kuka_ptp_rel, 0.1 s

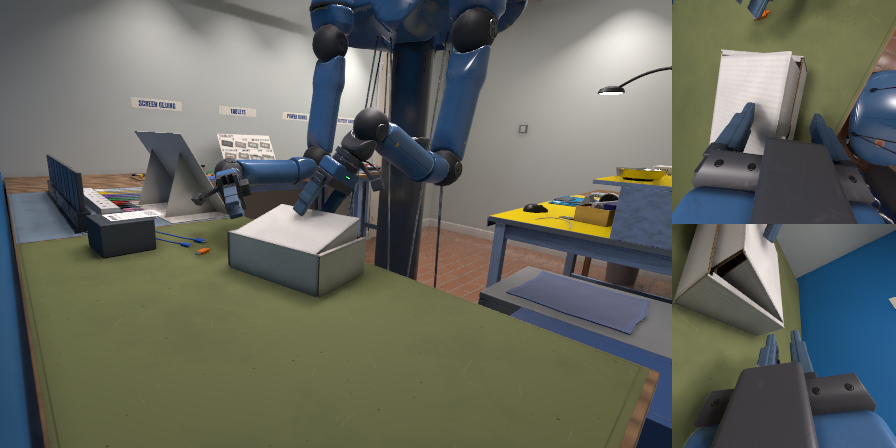R joints 20 0 91 74 -67 -157, 566 -183 108, 67 70 -25, 36 0 93, 20. L joints -20 7 107 20 -89 -77, 501 -16 109, 27 -46 -85, -93 10 -34, 80. Torso joints 695. Base. Camera 1171 380 272, -87 -44 -23, -46 89 4

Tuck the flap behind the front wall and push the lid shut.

R: PTP_REL {A1 0.63, A2 -1.00, A3 1.59, A4 -2.04, A5 2.56, A6 1.77}
R: GRIP(30.4)
L: PTP_REL {A1 0.33, A2 0.51, A3 -1.27, A4 0.72, A5 -0.97, A6 0.36}
L: GRIP(79.7)
